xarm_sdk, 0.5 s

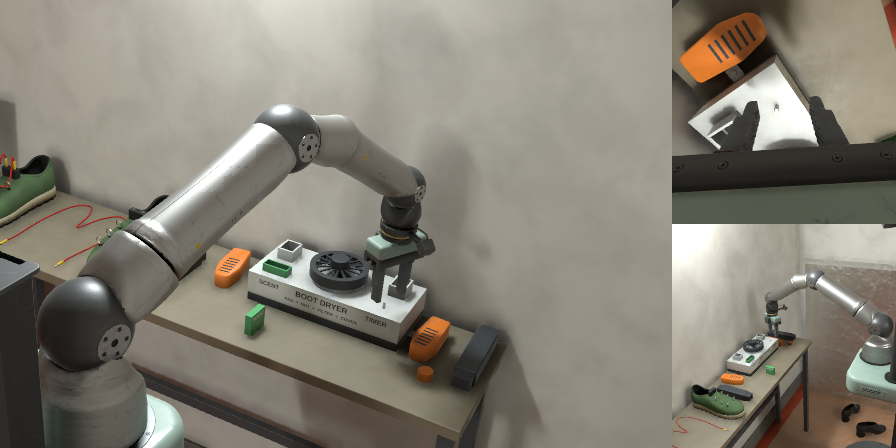R 687 -171 125, 1 0 -100, -88 48 0, 51. Base. Camera -631 -595 975, 82 34 -46, 43 -90 10
arm.set_servo_cartesian([687.2, -171.5, 124.6, -179.7, 0.1, -118.7])
arm.set_gripper_position(392)
base.move(0.0, 0.0, 0.0)

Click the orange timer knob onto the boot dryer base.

arm.set_servo_cartesian([640.4, -267.5, 84.9, -179.8, -0.2, -113.2])
base.move(0.0, 0.2, 0.0)
